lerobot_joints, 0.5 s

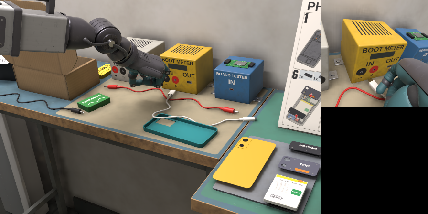R joints 28 72 78 9 -32 20, 658 -268 45, 26 26 -93, 68 -73 -1, 13, tips 17 25 104, 17 71 105, 7 36 87, -9 31 78, -18 32 70. Torso joints 715. Base. Camera -192 -838 505, 75 48 -46, 50 -86 -8
{"j1.pos": 27.9, "j2.pos": 72.4, "j3.pos": 78.3, "j4.pos": 9.4, "j5.pos": -31.7, "j6.pos": 20.4, "grip.pos": 14, "thumb_x.pos": 17.4, "thumb_y.pos": 24.8, "thumb_z.pos": 103.6, "index_x.pos": 17.2, "index_y.pos": 70.5, "index_z.pos": 104.9, "middle_x.pos": 6.5, "middle_y.pos": 36.1, "middle_z.pos": 86.8, "ring_x.pos": -8.5, "ring_y.pos": 31.0, "ring_z.pos": 78.3, "little_x.pos": -18.1, "little_y.pos": 32.0, "little_z.pos": 70.2, "t1.pos": 715.0, "forward.pos": 0.0, "left.pos": 0.0, "turn_left.pos": 0.0}

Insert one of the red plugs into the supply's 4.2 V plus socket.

{"j1.pos": 29.8, "j2.pos": 72.4, "j3.pos": 84.6, "j4.pos": 33.4, "j5.pos": -40.4, "j6.pos": -16.3, "grip.pos": 15, "thumb_x.pos": 16.5, "thumb_y.pos": 24.6, "thumb_z.pos": 103.7, "index_x.pos": 16.8, "index_y.pos": 70.6, "index_z.pos": 104.8, "middle_x.pos": 6.5, "middle_y.pos": 36.0, "middle_z.pos": 86.5, "ring_x.pos": -8.6, "ring_y.pos": 30.9, "ring_z.pos": 77.0, "little_x.pos": -17.8, "little_y.pos": 32.5, "little_z.pos": 70.5, "t1.pos": 715.0, "forward.pos": 0.0, "left.pos": 0.0, "turn_left.pos": 0.0}
